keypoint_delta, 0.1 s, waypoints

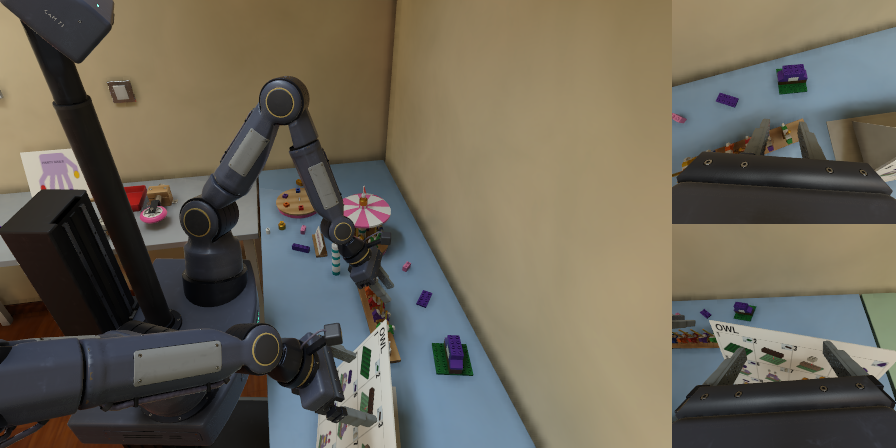R 30 649 393, 69 71 17, 24 0 -97, 110. L 125 791 745, 57 81 -15, -25 0 -97, 40. Base. Camera 987, -1 61 79, 100 1 0

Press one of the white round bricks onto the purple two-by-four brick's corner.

R497499499500500501500500501 L497499499502499501501499501 B445487577
